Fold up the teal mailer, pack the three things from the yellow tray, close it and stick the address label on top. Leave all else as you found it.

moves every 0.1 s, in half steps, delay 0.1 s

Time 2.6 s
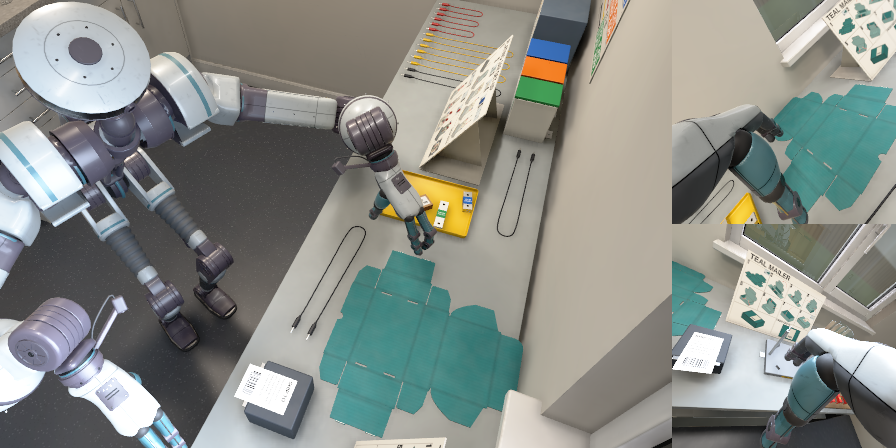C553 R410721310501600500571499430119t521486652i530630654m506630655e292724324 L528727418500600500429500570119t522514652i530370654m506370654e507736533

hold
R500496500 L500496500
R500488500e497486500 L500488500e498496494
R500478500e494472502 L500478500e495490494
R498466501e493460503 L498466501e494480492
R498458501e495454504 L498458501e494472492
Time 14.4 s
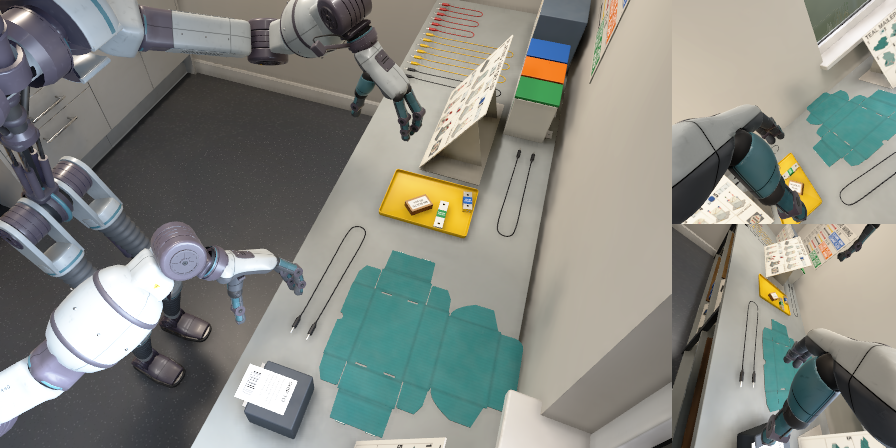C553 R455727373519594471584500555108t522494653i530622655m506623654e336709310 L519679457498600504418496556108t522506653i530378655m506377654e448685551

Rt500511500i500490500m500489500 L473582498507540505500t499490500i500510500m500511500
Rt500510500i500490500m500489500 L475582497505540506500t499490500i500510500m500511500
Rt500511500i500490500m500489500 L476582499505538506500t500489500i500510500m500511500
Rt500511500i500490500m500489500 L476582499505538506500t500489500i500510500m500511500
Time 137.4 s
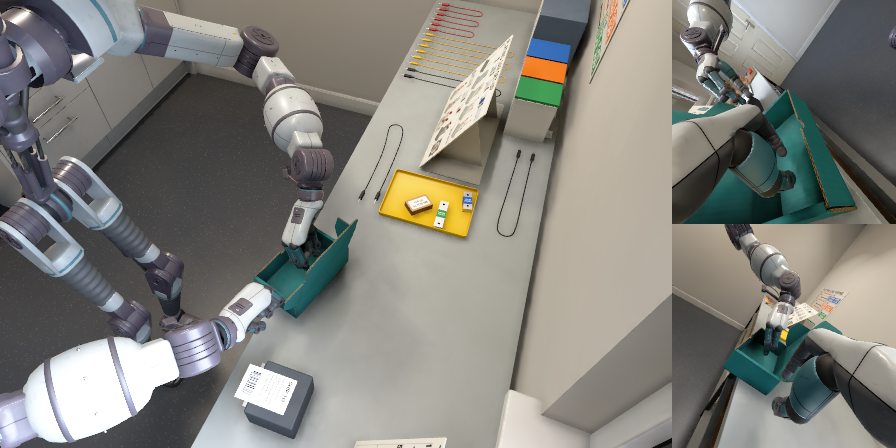C553 R454746372525594524556466575020t521530653i522586655m509554593e329682293 L475766424527595483550501587015t521467653i523417655m508445593e437698558

R557514459e531532519 L500536503
R523508484
R503506500
L500524503
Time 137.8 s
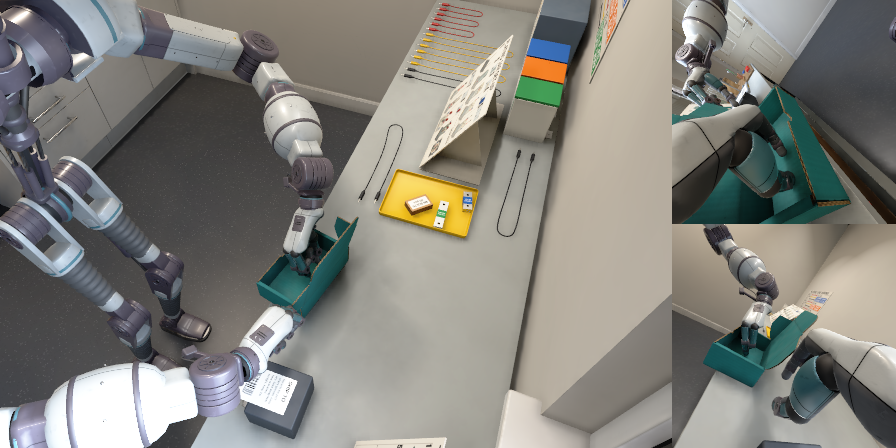C553 R464748363525591532557459571019t521530653i523586655m509554593e333688297 L476771423529594483550501587015t520467653i523417654m508445593e436700557

Lt502501500
hold
R504502499 Li500499501
R506502498 Lt503500500
Lt502497500i500501500m500500499
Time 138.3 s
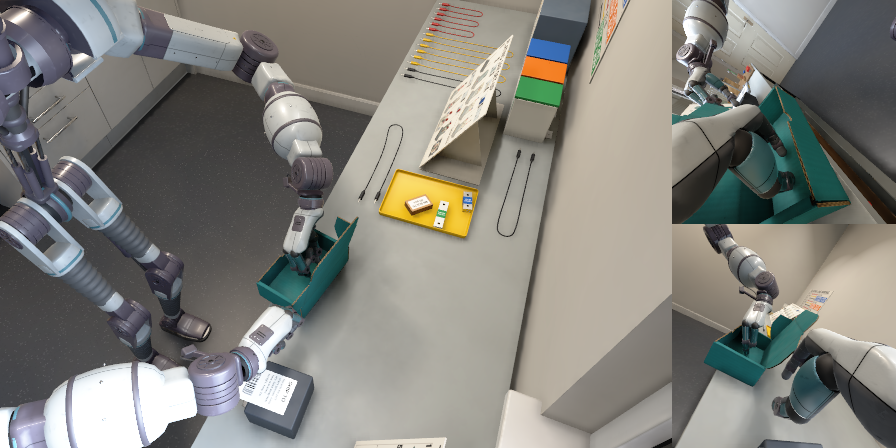C553 R464748363525591532557460571019t521530653i523586655m509554593e333687297 L476771423529594483550501587016t520467653i523417654m508445593e436700557

R504502499 Lt502493499i501504499m500500496
hold
Lt502494499m500500496
Lm500500496
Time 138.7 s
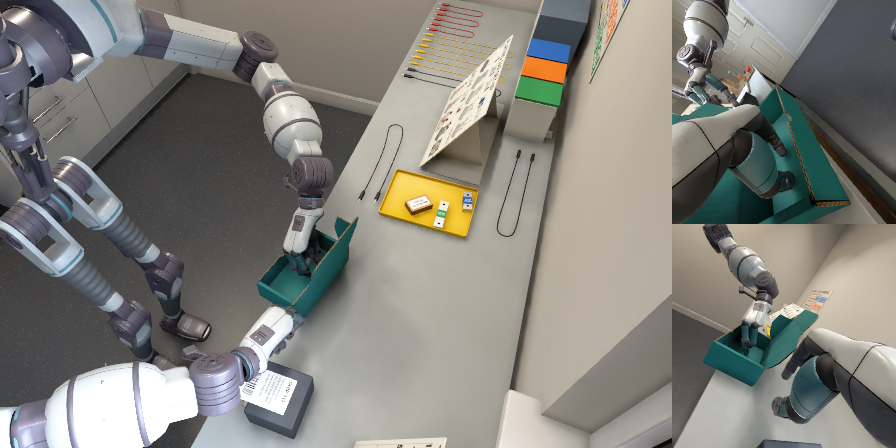C553 R465748363525591532557460571019t521530653i523586655m509554593e334688297 L476771423529594482550501587014t520466653i523418654m508445590e436700557

R512504511502500499500 L501524504m500500496
R526508536503502498500 L501530504m500500496
R517510550502504496500 L501532504m500500496
R486502550497506493500
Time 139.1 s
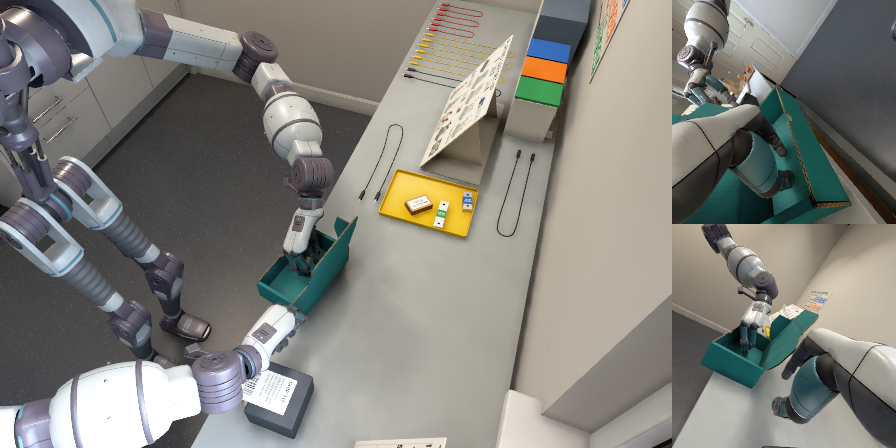C553 R466748366526591533557458571019t521530653i523586655m509554593e335689298 L475771423529594482550501587013t520465652i523418654m509445585e436700557

R459498545491508489500e464472477
R452496552486510483500 Lt502496500m500500498
R468496553485512481500e484460480 Li501505500
R492494547486510483500e501478492 Lm500499498
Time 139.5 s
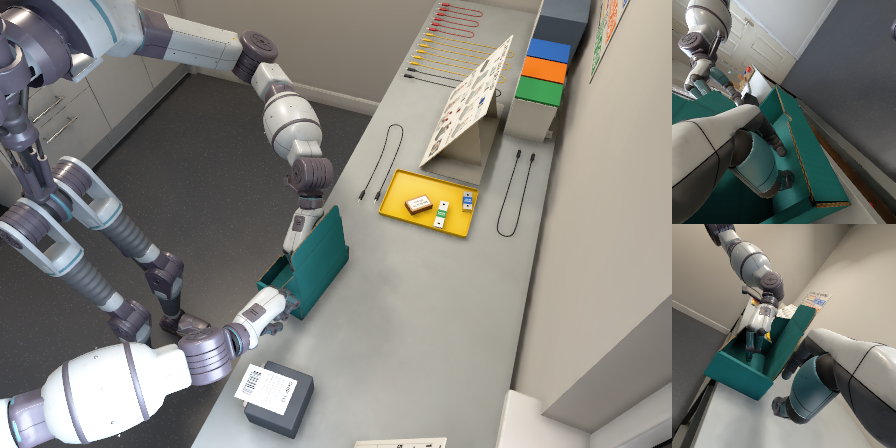C553 R461749376534590526558458570019t521530653i522586655m509554593e331685295 L475771423529594482550502587013t520465652i523418654m509445582e436701557

R508494542488506484500e505510506 L501532504
R517498540489506486500i500503500e499544518 Lt502499500i500502500m500500501
R532498541488508484500e503572533 Lt502500500i500501500m500501503
R554500539486510483500i499506501 Lm500501504
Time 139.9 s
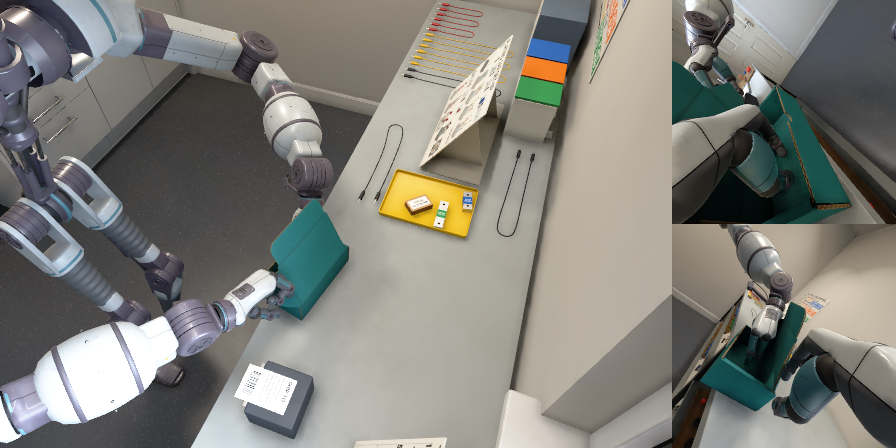C553 R461747383546587515558458570017t521530653i523582654m509554593e331686295 L475771423529594482550502587012t519465653i523419654m509444580e436700557

R571508525489508486500i499507501 Lt502500500i500499500m500501505
R575516504490508490500 Lt502501500m500500505
R553514493t501501500 Li500499501m500500504
R519510498t501502500i500498500 Lt502500500i500502500
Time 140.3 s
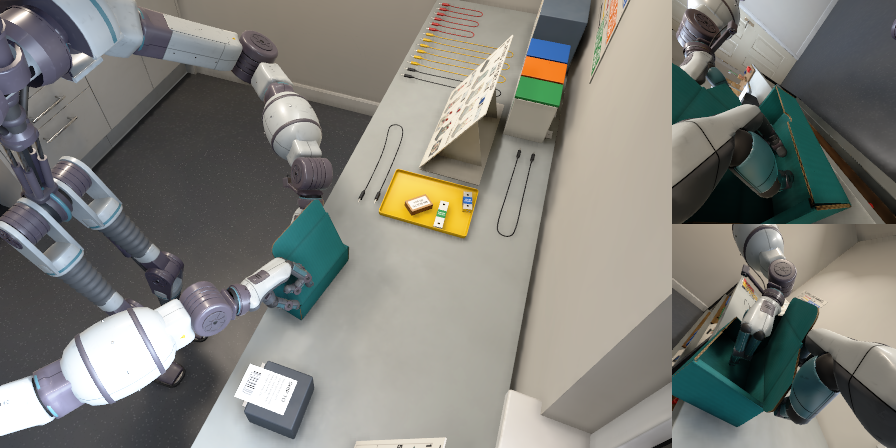C553 R473747388555584506557457570021t521530653i522588655m509554593e336699303 L475771423529594482550502587012t519464652i523418654m509446586e436701557

R473500517498500504500t501506499i501493499m500500498 Lt503496500i501505500m500500499
R432496539497498510500t501509498i501489498m500499496 Lt503495499i501505499m500500496
R411490548497496515500t500498500i500501500m500500501
R404488543495496519500t500494501i499504501 Lt503497500i500502500m500500496
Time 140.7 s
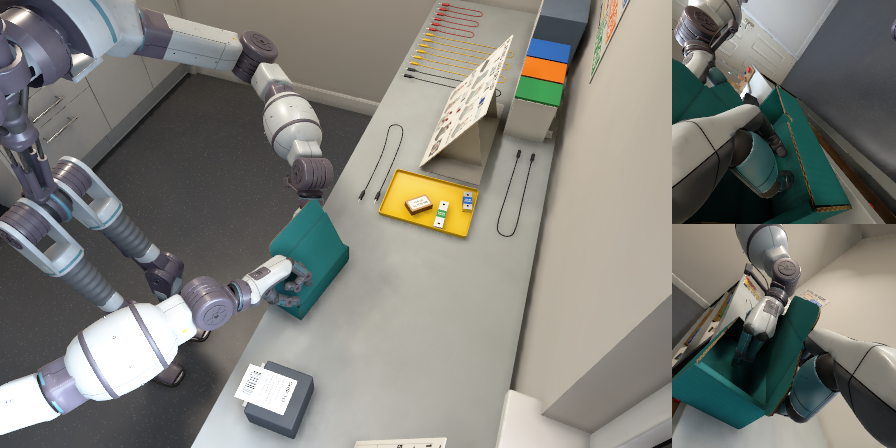C553 R469747391552585505558460571012t521535652i523582654m509554590e334701304 L475771423529594482550502587010t519464652i523421653m509446586e436701557

R404482515493496523500i499505501 Lt503499501i499498502m500499497
R404482492491496527500t503496501i500501500 Lt503500501
R436488484492496519500t501499501i501497500 Lt503502501i499495502m500500501
R469502497t500501500i501492499 Lt503503501i499494502m500500503
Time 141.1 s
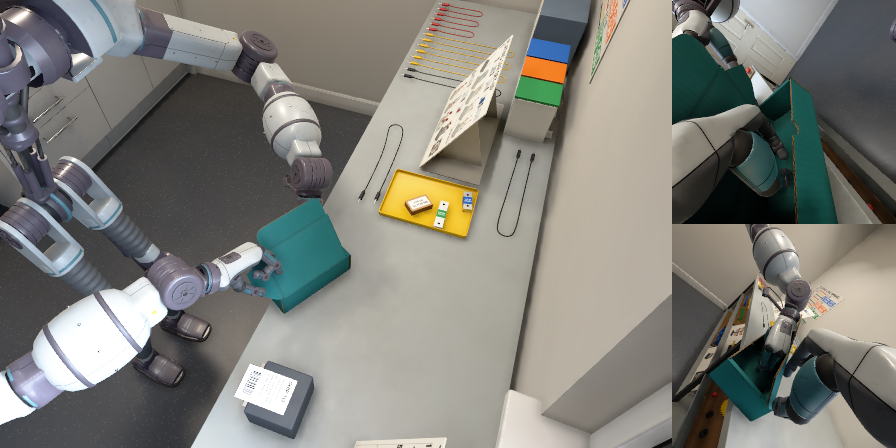C553 R449743394541591501562471573024t521529653i521593656m509554593e327697300 L474771423528594481550502587006t518461652i524425653m509445582e435701557

R493510503i502490499 Lt504504501i499493502m500501504
R498510504499496506500i502487498 Lm500500504
Ri502486498 Lm500500504
Ri502485498 Lt504505501i499493502m500500503
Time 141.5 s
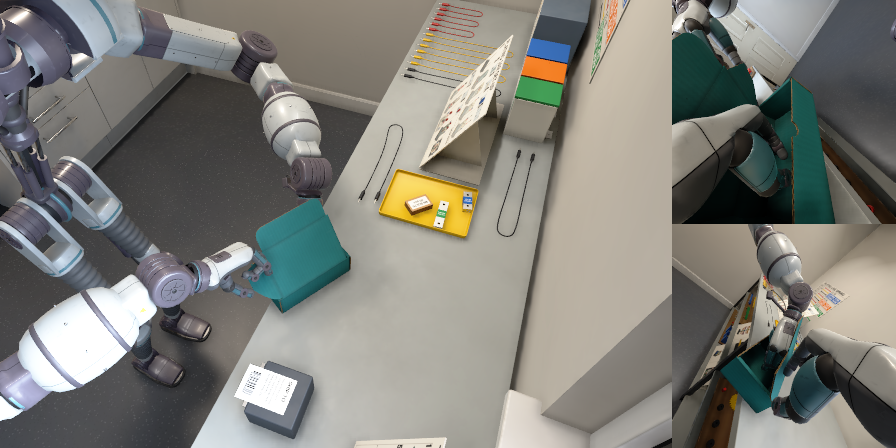C553 R446742393538592500562474574023t521530653i521594656m509554593e325694299 L474771423528594480550503586005t518461652i524425652m509446586e435701557

Ri502485498 Lm500500503
R501506494i503484497
R506500475i503483497 L508528504m500500502
R509492457i502487497 L508526504
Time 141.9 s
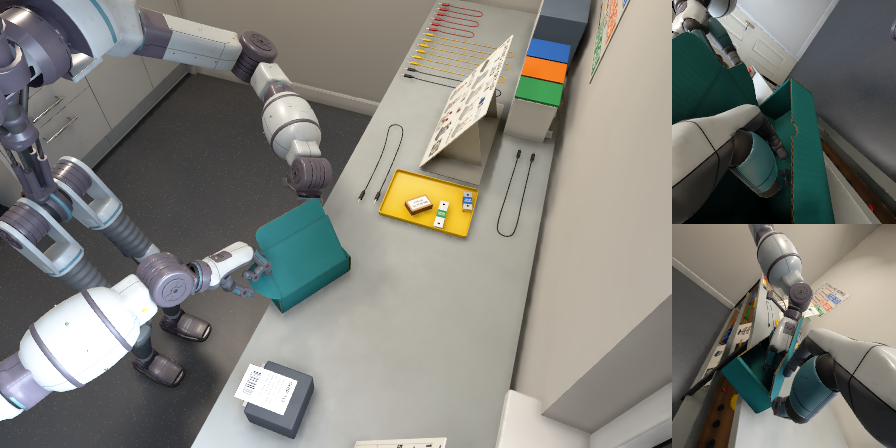C553 R446742393537593500562475574020t521530653i522587655m509554593e325694298 L474771423529594480550503586006t518462652i524424652m509446590e435701557

R510486448 Li499493502
R500486449i500500501
R480488447i499503501e462450474 Lm500500501
R466486445i499509502
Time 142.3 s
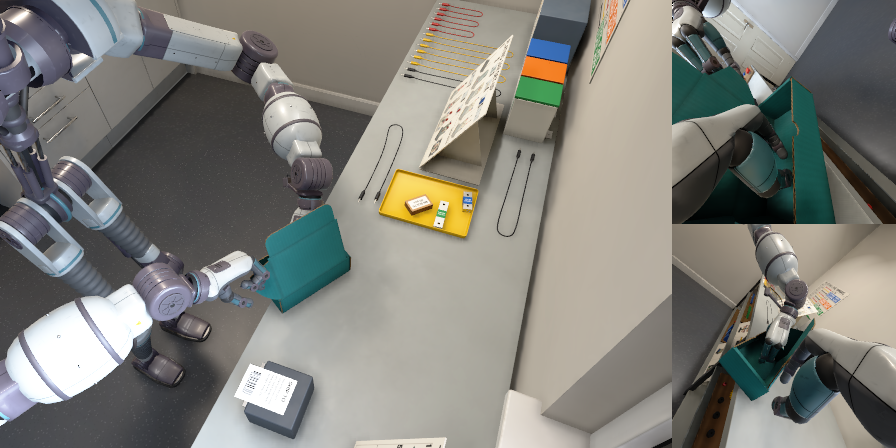C553 R446739384537593500562475575014t521530653i524575652m509554593e322687294 L475771423528594482550502586007t518462652i524424652m509446591e436701557

R455486444501500502500i499509501 Li499494502
R463490453i499507501 Lt503504501i499495502
R480496472 Lt503503501m500500499
Lm500500498
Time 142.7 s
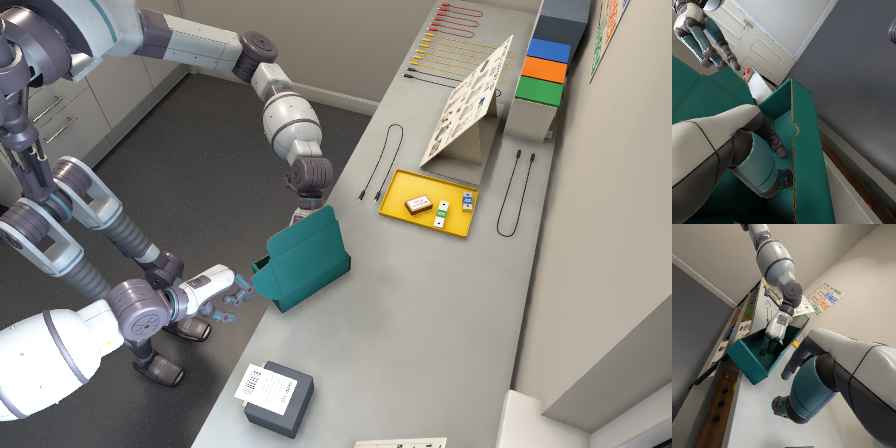C553 R437736374537593501562475575018t521530653i523585654m509554593e311677290 L475771423528594482550502586007t519462652i524423652m509446591e436700557

Lt503503501
hold
Lt503504501i499494502
Lm500500501
